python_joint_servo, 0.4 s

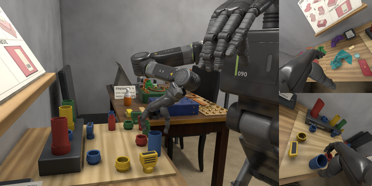R joints 75 43 -96 133 45 -115 138, 347 -199 119, 0 0 -100, 64 -76 1, 66, tips 15 6 124, 23 87 125, 6 87 125, -10 40 66, -21 39 59. L joints 99 41 -64 110 71 -102 61, 467 161 406, 0 0 -100, -100 0 0, 96, tips 15 12 123, 21 -106 124, 4 -106 125, -13 -107 122, -28 -104 102. Torso joints 335. Base. Camera 821 406 434, -54 -81 -22, -84 55 2
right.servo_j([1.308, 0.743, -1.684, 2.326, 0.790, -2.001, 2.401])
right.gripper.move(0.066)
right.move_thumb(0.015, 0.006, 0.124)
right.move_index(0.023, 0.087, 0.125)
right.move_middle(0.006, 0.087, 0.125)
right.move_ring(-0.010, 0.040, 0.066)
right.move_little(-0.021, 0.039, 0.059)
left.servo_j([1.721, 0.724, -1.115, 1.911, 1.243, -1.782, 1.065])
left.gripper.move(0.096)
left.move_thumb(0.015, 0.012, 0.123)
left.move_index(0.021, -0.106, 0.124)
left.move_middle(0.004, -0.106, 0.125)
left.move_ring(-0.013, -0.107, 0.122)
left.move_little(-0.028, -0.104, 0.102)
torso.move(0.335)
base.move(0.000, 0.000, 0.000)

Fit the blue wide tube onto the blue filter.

right.servo_j([1.342, 0.725, -1.797, 2.293, 0.769, -1.927, 2.451])
right.gripper.move(0.050)
right.move_thumb(0.015, 0.014, 0.124)
right.move_index(0.023, 0.077, 0.125)
right.move_middle(0.006, 0.079, 0.125)
right.move_ring(-0.010, 0.040, 0.065)
left.servo_j([1.720, 0.724, -1.116, 1.912, 1.243, -1.782, 1.065])
